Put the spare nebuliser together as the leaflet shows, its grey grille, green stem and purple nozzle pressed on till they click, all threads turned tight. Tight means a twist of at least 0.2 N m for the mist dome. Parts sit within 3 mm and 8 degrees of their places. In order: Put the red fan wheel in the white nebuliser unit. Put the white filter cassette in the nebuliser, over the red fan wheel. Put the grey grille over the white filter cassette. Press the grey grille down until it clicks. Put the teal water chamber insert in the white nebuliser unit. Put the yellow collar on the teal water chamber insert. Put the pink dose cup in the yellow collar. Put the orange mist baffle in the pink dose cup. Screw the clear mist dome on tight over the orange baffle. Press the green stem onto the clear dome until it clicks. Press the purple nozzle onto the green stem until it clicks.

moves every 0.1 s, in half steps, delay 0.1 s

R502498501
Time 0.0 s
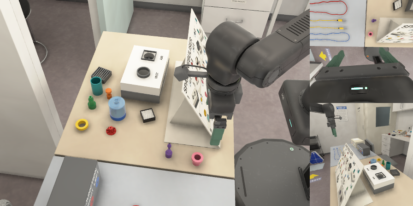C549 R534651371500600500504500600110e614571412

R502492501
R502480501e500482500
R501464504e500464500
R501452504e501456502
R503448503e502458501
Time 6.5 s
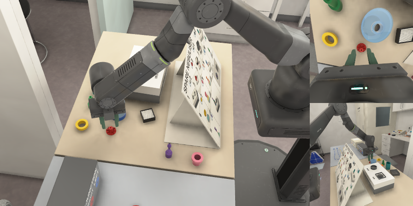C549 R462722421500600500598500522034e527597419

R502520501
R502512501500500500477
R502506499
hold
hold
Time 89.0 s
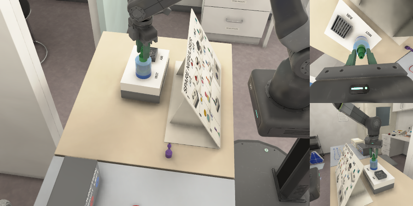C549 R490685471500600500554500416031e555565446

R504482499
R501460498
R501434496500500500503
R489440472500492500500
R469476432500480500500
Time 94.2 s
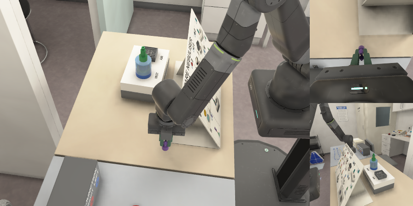C549 R508715400500600500600500492012e551574405

R450422576500504500500
R453422579500504500500
R458424584500504500500
R465426586500504500500
R471428590500504500500
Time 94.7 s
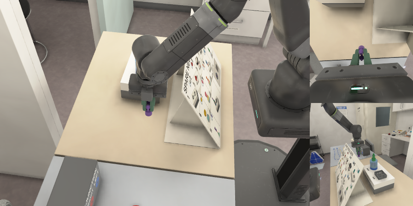C549 R494694421500600500599500488012e556566422

R476430593502504499500
R483432597502506499500
R488434600
R496440604501504502500
R504448603501504502500
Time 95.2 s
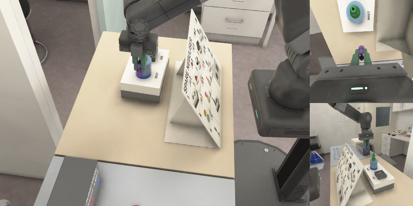C549 R488674447500600500599500484012e561561436

R512466595502504499500
R516484581502504499500
R514504552
R508514525
R504512507
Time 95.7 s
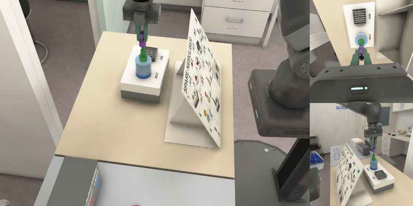C549 R490667471500600500598500481012e564559445

hold
hold
hold
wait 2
R501500498
hold
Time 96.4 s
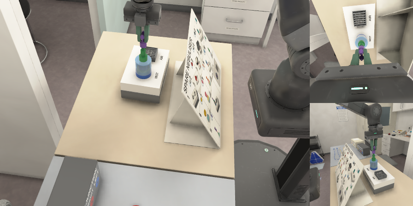C549 R490669472500600500598500481012e563560446

hold
hold
R501500498500502500500
R501502498
R502506499
R502508499
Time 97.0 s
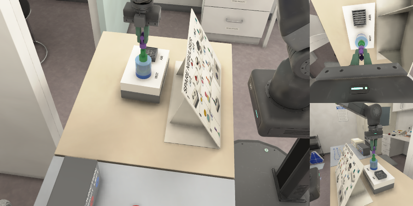C549 R490670471500600500598500480012e563560446

R502506499
hold
hold
hold
R502506499
R502512499
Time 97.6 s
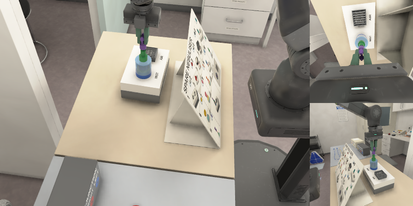C549 R490671471500600500598500480012e562560446

R504520499
R504530499
R504532499
R502532499
R501528498
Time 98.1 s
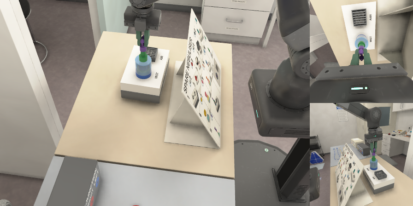C549 R490673471499600501598501480012e561561446

hold
hold
R502516499
R502506499
R502500499
R501496498
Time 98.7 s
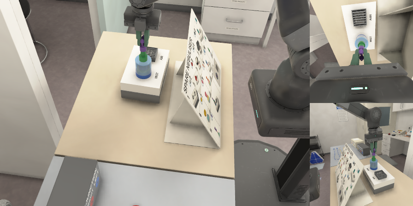C549 R490673471500600500598500480012e561561446

R501494498
hold
hold
R502494499500500500513
hold
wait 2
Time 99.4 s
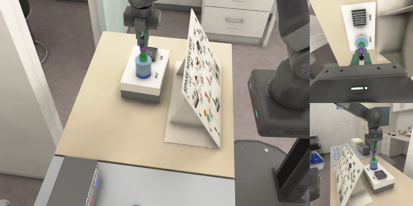C549 R490673471500600501598500480012e561561446

hold
hold
R504496499498500501510
R504484499
R502464499
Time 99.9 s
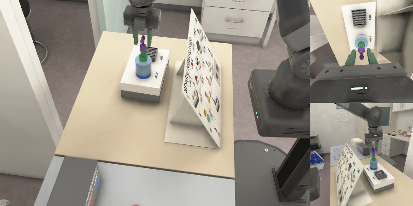C549 R490672471500600500598500480035e562561446

R502442499
R502430499
R502426499
R502436499
R502458499
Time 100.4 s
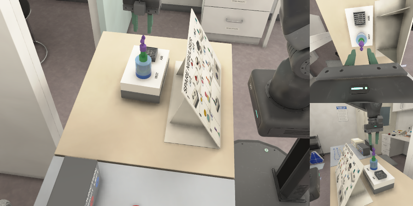C549 R490657471500600500598500480035e569557445

R502478499
R504490499
hold
hold
R502500499
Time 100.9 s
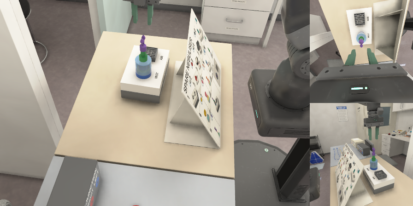C549 R490651471500600500598500480035e571556445

hold
hold
hold
hold
hold
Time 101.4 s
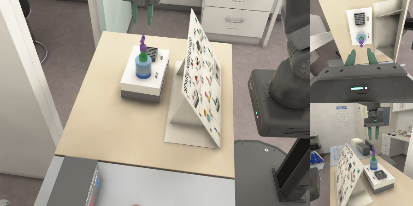C549 R490651471500600500598500480035e571556445

hold
hold
hold
hold
hold
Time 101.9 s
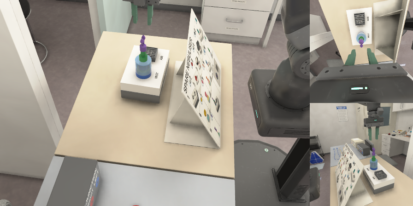C549 R490651471500600500598500480035e571556445

done
